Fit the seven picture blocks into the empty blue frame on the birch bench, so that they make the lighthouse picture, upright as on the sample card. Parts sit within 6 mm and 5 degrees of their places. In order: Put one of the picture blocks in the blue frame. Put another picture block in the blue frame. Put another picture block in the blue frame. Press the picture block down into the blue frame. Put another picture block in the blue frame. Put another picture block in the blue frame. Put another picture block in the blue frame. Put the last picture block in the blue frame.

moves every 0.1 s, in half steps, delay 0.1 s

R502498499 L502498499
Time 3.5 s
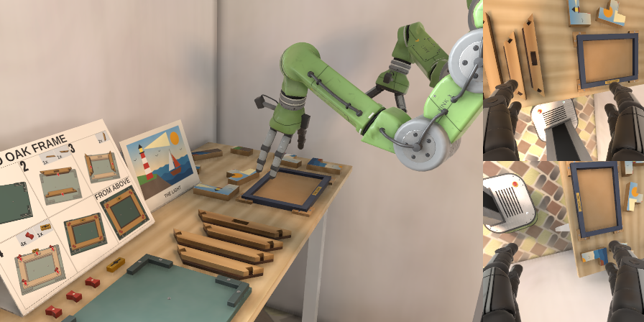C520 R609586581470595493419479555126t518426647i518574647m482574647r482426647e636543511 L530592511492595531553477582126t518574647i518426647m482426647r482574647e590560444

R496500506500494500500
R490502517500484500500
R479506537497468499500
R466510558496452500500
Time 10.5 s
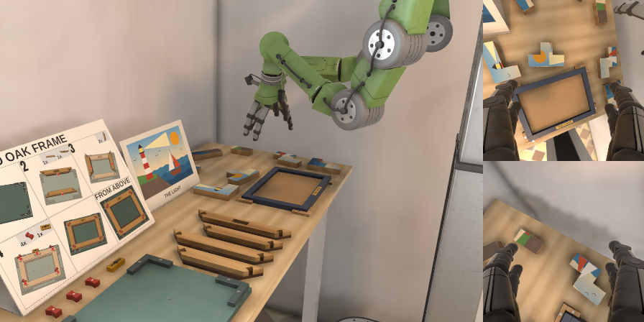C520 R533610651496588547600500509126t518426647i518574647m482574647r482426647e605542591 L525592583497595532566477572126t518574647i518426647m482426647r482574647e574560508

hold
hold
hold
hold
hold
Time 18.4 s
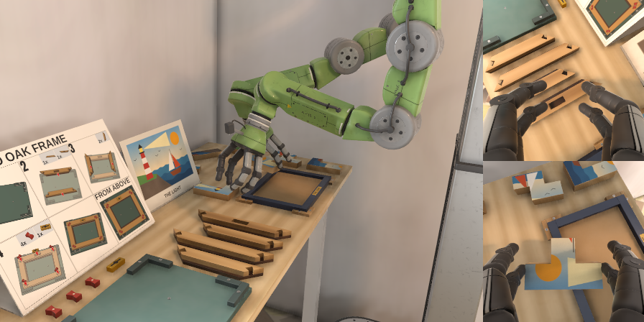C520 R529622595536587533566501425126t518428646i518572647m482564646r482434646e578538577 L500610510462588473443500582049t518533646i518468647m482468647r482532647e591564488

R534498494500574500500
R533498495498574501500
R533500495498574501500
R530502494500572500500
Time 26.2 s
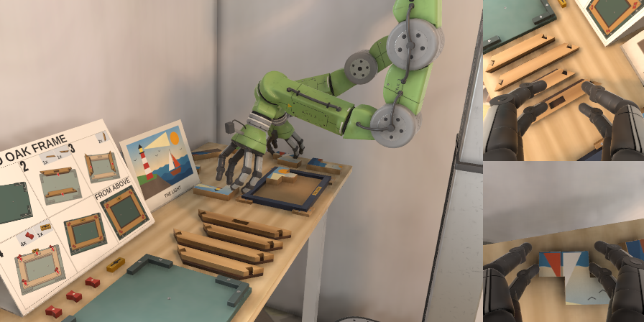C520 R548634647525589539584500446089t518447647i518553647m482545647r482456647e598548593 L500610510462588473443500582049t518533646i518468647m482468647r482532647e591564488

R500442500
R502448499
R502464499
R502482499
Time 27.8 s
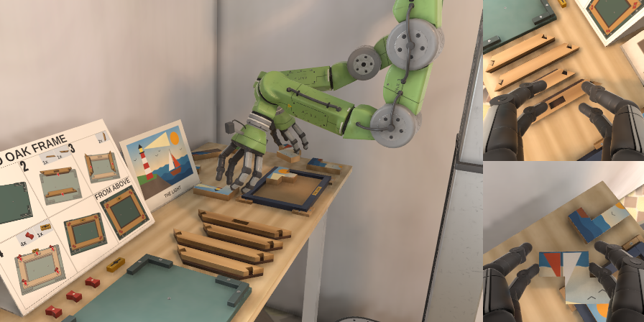C520 R551622625540588524549501413089t518447647i518553647m482545647r482456647e597544589 L500610510462588473443500582049t518533646i518468647m482468647r482532647e591564488

R513498383497574499500
R513500385497572499500
R511502390497570499500
R510506398497566499500
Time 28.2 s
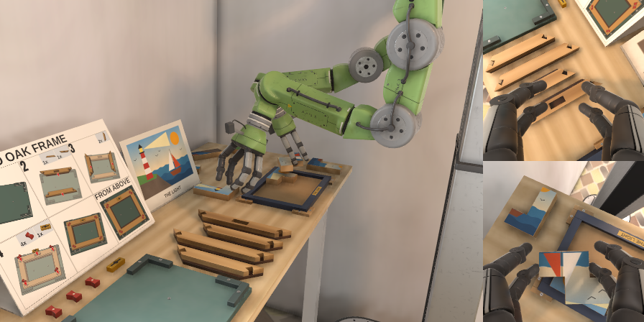C520 R554622597547588498493501400089t518447647i518553647m482545647r482456647e598547585 L500610510462588473443500582049t518533646i518468647m482468647r482532647e591564488

R509512415498552501500
R509518440498538501500
R505518467498522501500
R502516484498510501500
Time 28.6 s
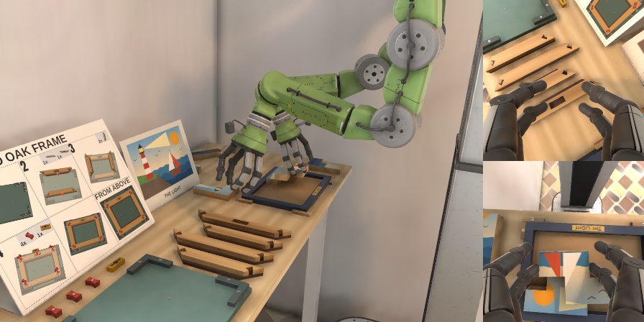C520 R555625582544588484462501407089t518447647i518553647m482545647r482456647e602551583 L500610510462588473443500582049t518533646i518468647m482468647r482532647e591564488

R500508496498504501500
hold
hold
hold
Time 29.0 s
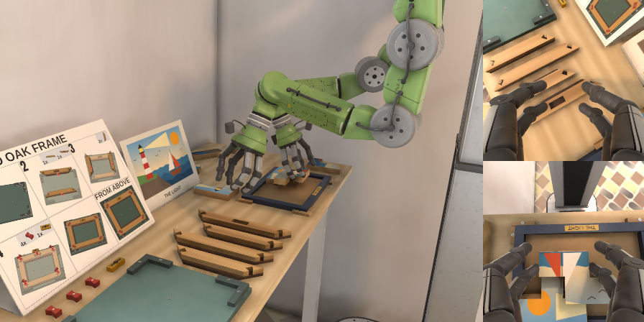C520 R555627580543588481458501409089t518447647i518553647m482545647r482456647e602552583 L500610510462588473443500582049t518533646i518468647m482468647r482532647e591564488

R502502499500500504500
R503506501503500507500
R504512500502500506500
R502514499
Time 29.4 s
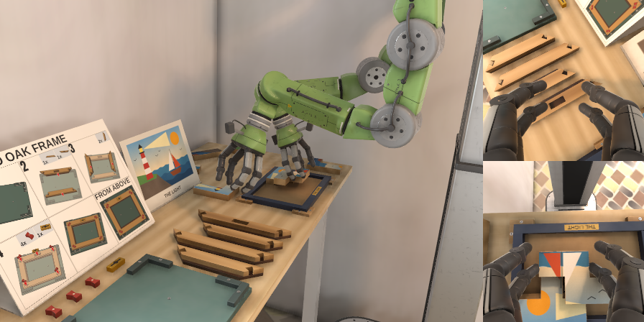C520 R555628580540590482458500409089t518447647i518553647m482545647r482456647e604553582 L500610510462588473443500582049t518533646i518468647m482468647r482532647e591564488

R502518499
R501518502
R501514502
R499512503
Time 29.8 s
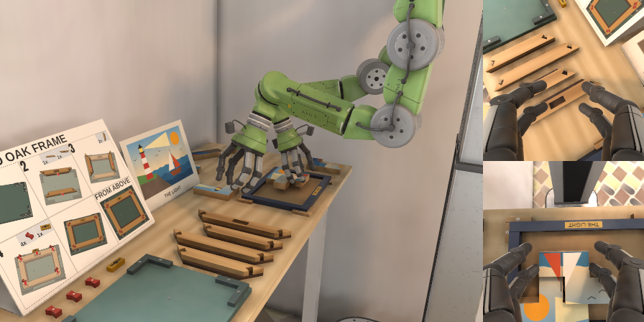C520 R555632580540590481458500409089t518447647i518553647m482545647r482456647e603553583 L500610510462588473443500582049t518533646i518468647m482468647r482532647e591564488

R501508502
R503506501
R502502499
hold
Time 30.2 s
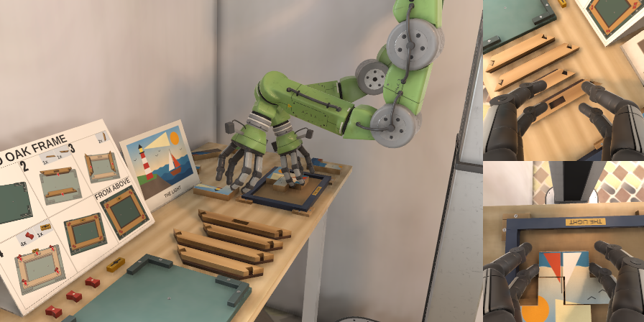C520 R555634581540590481458500409089t518447647i518553647m482545647r482456647e602554583 L500610510462588473443500582049t518533646i518468647m482468647r482532647e591564488

hold
Rm500514500r500487500
Rm500519498r500482498
Rm500520497r500480497
Rm500513498r500485498
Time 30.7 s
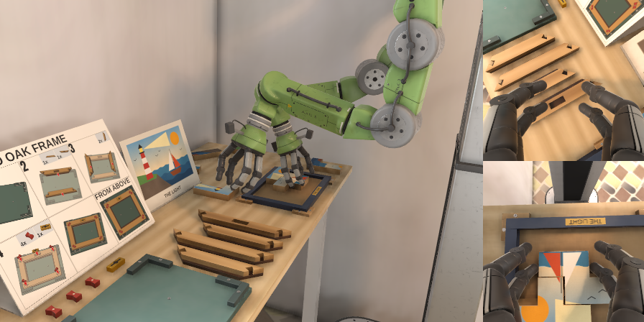C520 R554634581540590482458500409089t518447647i518553647m482553648r482448647e602554583 L500610510462588473443500582049t518533646i518468647m482468647r482532647e591564488

Rm500501500r500497500
Rm500496501r500503501
Rr500506501
Rm500496501r500504501
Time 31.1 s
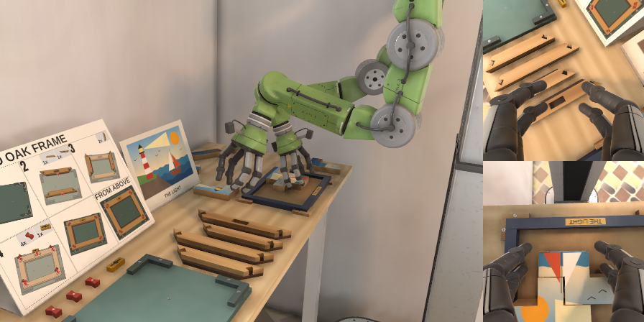C520 R554634581540590481458500409089t518448647i518553647m482563646r482437646e602554583 L500610510462588473443500582049t518533646i518468647m482468647r482532647e591564488

hold
hold
R502484499
R502466499
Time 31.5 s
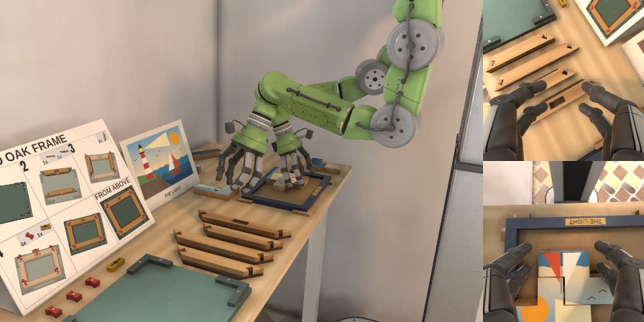C520 R554633581540590481458500409089t518447647i518553647m482559647r482441647e603554583 L500610510462588473443500582049t518533646i518468647m482468647r482532647e591564488

R502444499
R502432499
R502440499
R503456501
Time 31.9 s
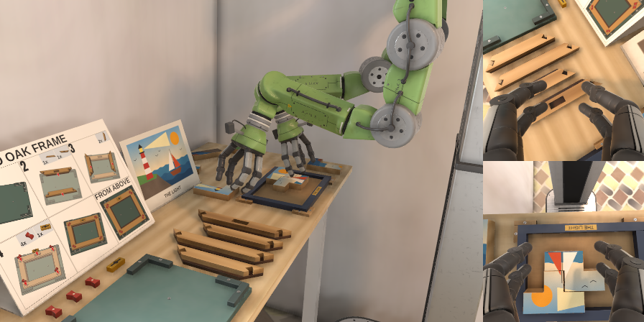C520 R554621580539590482458500409089t518447647i518553647m482559647r482441647e606551582 L500610510462588473443500582049t518533646i518468647m482468647r482532647e591564488

R503478501
R500492500
hold
hold
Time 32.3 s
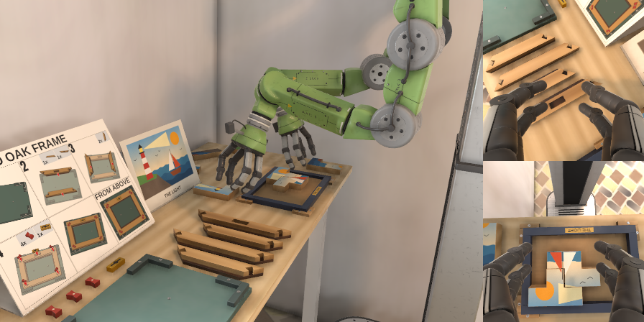C520 R554618581540590481458500409089t518447647i518553647m482559647r482441647e605550582 L500610510462588473443500582049t518533646i518468647m482468647r482532647e591564488

B500500499
B500500492
B501500478
B501500462
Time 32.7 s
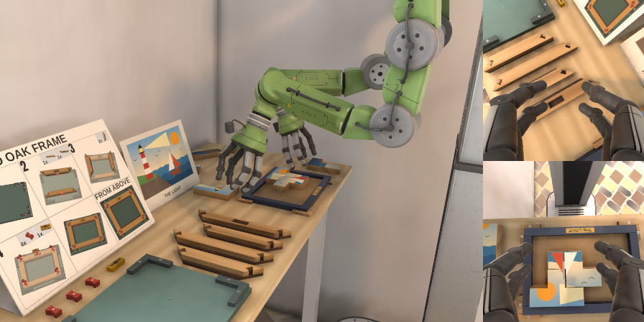C520 R555618582540590481456500410089t518447647i518553647m482559647r482441647e606550583 L500610512461588474444500583049t518533646i518468647m482468647r482532647e591564489

B502501449
B502501438
B502501430
B502500427
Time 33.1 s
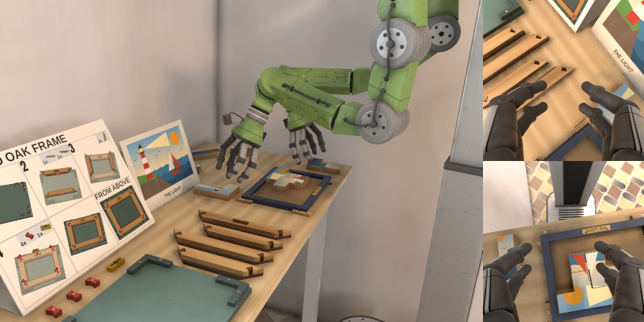C520 R564618593536590475443500418089t518447647i518553647m482559647r482441647e613550585 L499610532458588480458500591049t518533646i518468647m482468647r482532647e585564494

B502501427
B502501431
B502501439
B501500450
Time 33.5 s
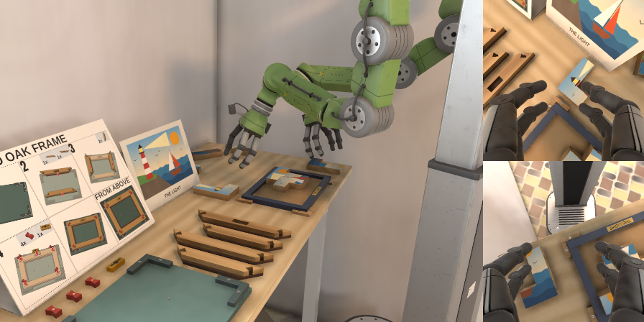C520 R578618604530590468427500432089t518447647i518553647m482559647r482441647e625550587 L502610559454588489477500597049t518533646i518468647m482468647r482532647e579564504

B501500463
B501500478
hold
hold
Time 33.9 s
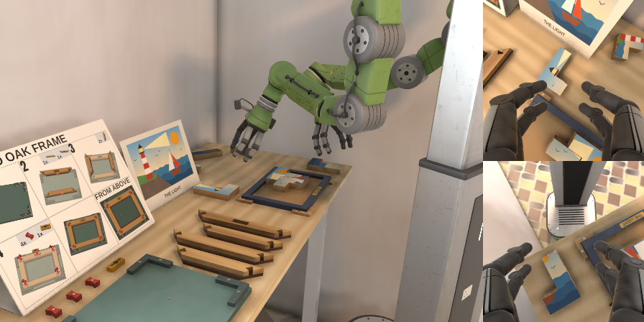C520 R586618609527590465421500439089t518447647i518553647m482559647r482441647e631550587 L505610571454588494487500599049t518533646i518468647m482468647r482532647e576564510

hold
hold
hold
hold
R502482504501500502500t500498500i500499500m500498500r500502500 L501484508500502500500
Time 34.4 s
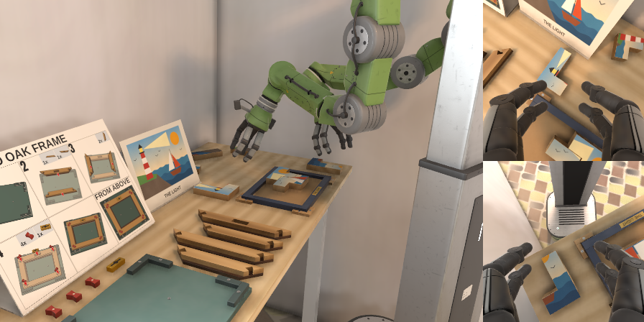C520 R585618609527590465421500439089t518447647i518553647m482559647r482441647e631550587 L505610570454588494486500599049t518533646i518468647m482468647r482532647e576564510

R504464509503500503500t500503500i500493500m500493500r500507500 L502472521501504502500
R505442522506500504500t500508500i500489497m500489500r500512500e508466499 L502458540500508504500
R507426532509500507500t500509500i500489495m500489500r500512500e509446500 L501454558500512504500
R509416546513500510500t500507499i500488489m500488497r500512497e512436502 L499456579500516504500
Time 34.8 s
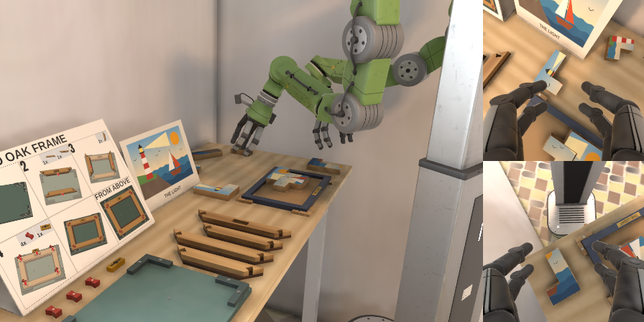C520 R586609612524592468421500439077t518452647i518545646m482551647r482449647e633543587 L505604577452587496491500600049t518533646i518468647m482468647r482532647e573563515

R511416556516500513500t500504497i500489486m500488492r500512491e513446501 L501466593500518504500
R510418559516500513500t500504496i500496493m500488487r500513486e512454502 L502480604499520507500
R510428552516500511500t500505493i500497494m500490487r500508489 L501490608501520508500
R508446538511500506500t500506491m500497493 L501496608501522508500
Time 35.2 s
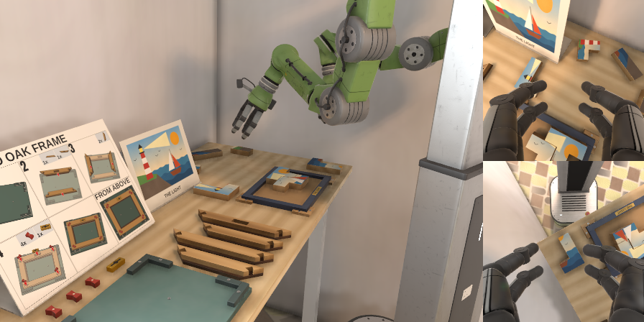C520 R587594622516596478421499439059t518458644i518533633m482537640r482463639e636535587 L505598594449586501502500600049t518533646i518468647m482468647r482532647e569562525

R506464524508500503500t500504493m500498495r500502496 L501496608503522507500
R501480508t500503495m500500498 L501498607503522507500
Rt500503496r500501498 L501498607503522507500
Rt500504496 L501498608503524507500
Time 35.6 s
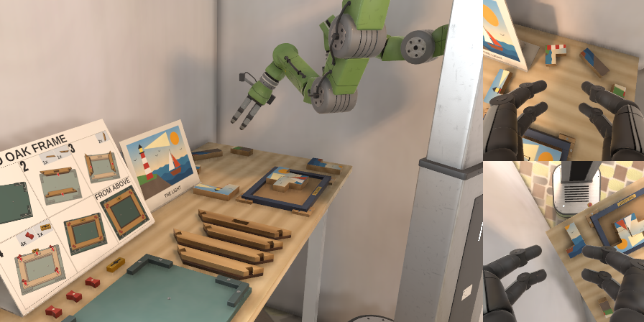C520 R588586629513598484421500439052t518464636i518532631m482532631r482468631e637531587 L505598618444583509517501599049t518533646i518468647m482468647r482532647e565558540

R502500499t500503500i500497499m500497499r500503499 L501500608505524507500
Rt500504501i500492497m500491498r500508498 L501504607505522507500
Rt500501498i500500499m500500501r500499500 L501506607505522507500
Rt500500497i500503501m500502501 L500510596504522505500
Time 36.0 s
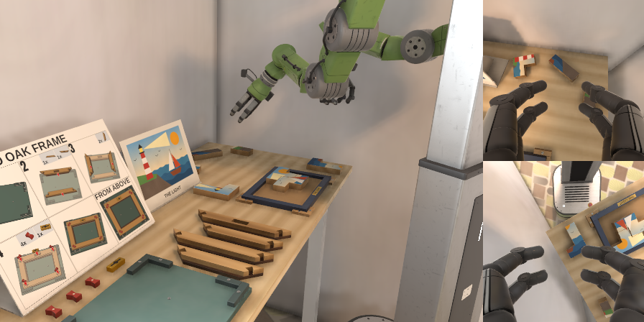C520 R588586629513598484421500439045t518468634i518529630m482530630r482471630e637531587 L505598641442580519532501595049t518533646i518468647m482468647r482532647e562551555

Rr500495501 L501516582504520505500
L502516560504514505500
Ri500501500 L503512536505510502500
L500506515
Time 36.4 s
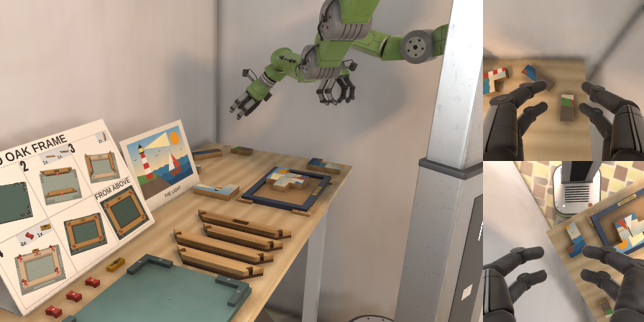C520 R588586629513598484421500439048t518468631i518532631m482531631r482468630e637531587 L505601661442577527544501590049t518533646i518468647m482468647r482532647e560540569

R500498496
hold
hold
hold
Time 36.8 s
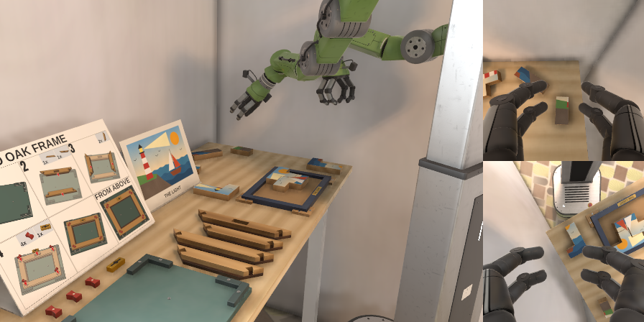C520 R588586629513598484421500439048t518468631i518532631m482531631r482468630e637531587 L505602662443576530546500589049t518533646i518468647m482468647r482532647e560540570

hold
R501500497 L500502496
R500504496 L499504494
hold
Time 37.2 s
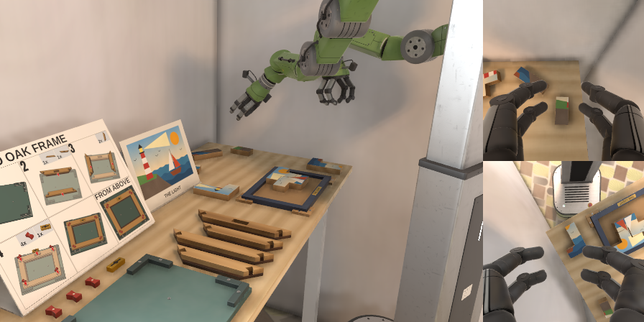C520 R588586629513598484421500439048t518468631i518532631m482531631r482468630e637531587 L505602662443576530546500589049t518533646i518468647m482468647r482532647e560540569

hold
hold
L501500497
R499508498e499508503 L501508497e498504505
R499522498e499522503 L501520497e498520505
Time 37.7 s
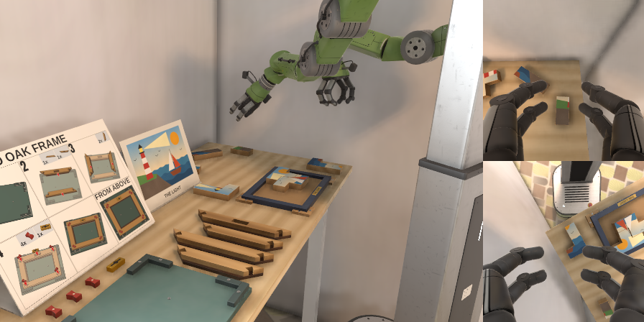C520 R588586628513598484421500439048t518468631i518532631m482531631r482468630e637532587 L505603662443577530546500589049t518533646i518468647m482468647r482532647e560540569

R501538497e499538503 L499536498e498534505
R501550497e499548503 L499548498e498538505
R501552497e499550503 L499550498e498538505
R501546497e499546503 L501546497e498538505
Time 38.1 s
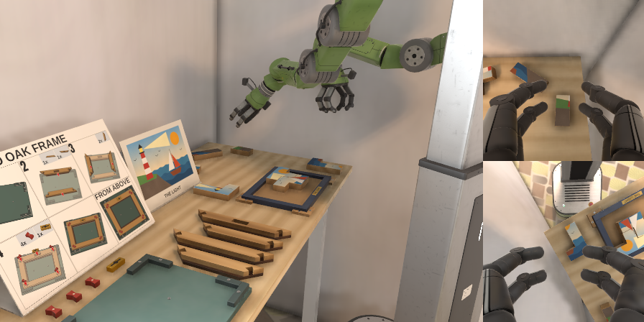C520 R588594628513598484421500439048t518468631i518532631m482531631r482468630e637539587 L505610662443577529546500589049t518533646i518468647m482468647r482532647e560546570

R501540497e499542503 L501540497e499538503
R501538497e499540503 L501538497e499538503
R501540497e499542503 L501538497e499538503
R501540497e499540503 L501536497e499538503
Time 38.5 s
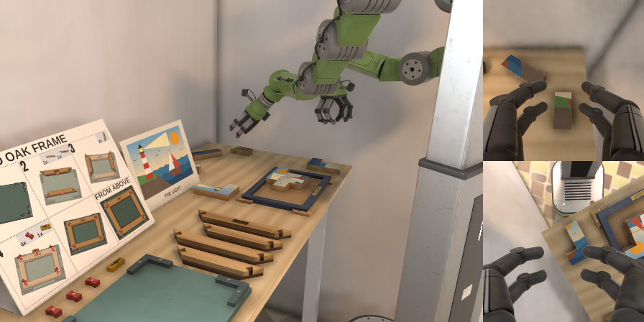C520 R588605628513598484421500439048t518468631i518532631m482531631r482468630e637550587 L505621662443576530546500589049t518533646i518468647m482468647r482532647e560557570

R499534498e499536503 L501532497e499540503
R499520498e497528503 L499520498e500538500
hold
hold
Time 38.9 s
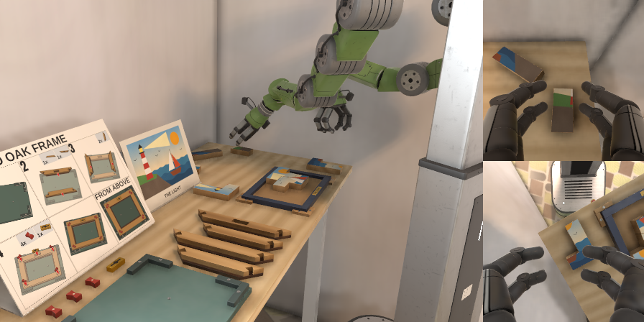C520 R588611629513598484421500439048t518468631i518532631m482531631r482468630e637556587 L505627662443577530546500589049t518533646i518468647m482468647r482532647e560564569

hold
L502500495
hold
L502504499498500501500
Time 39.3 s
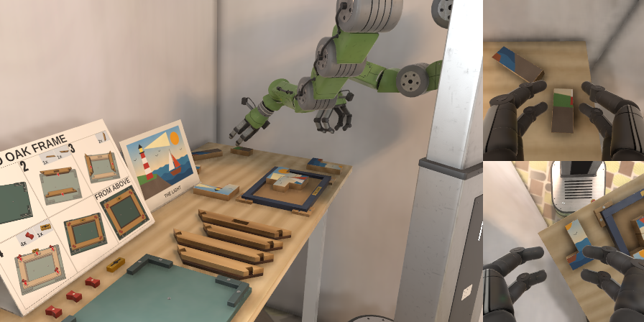C520 R588610628513598484421500439048t518468631i518532631m482531631r482468630e637556587 L505627662443576530546500589049t518533646i518468647m482468647r482532647e560564569

L507512506496500506500
L508522508497500508500
L507536506496500506500
L504544500
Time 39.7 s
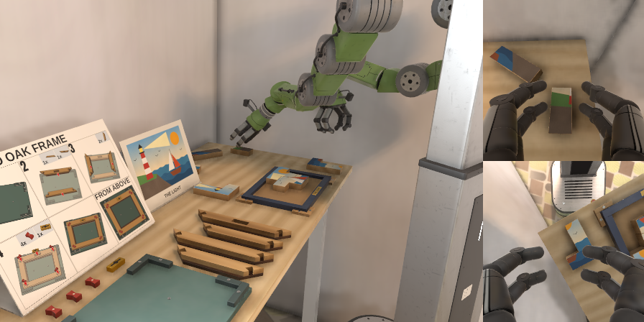C520 R588611629513598484421500439048t518468631i518532631m482531631r482468630e637556587 L505629663440575528546503589049t518533646i518468647m482468647r482532647e560561573

L504528498
L502514495
hold
L500502491r500502501
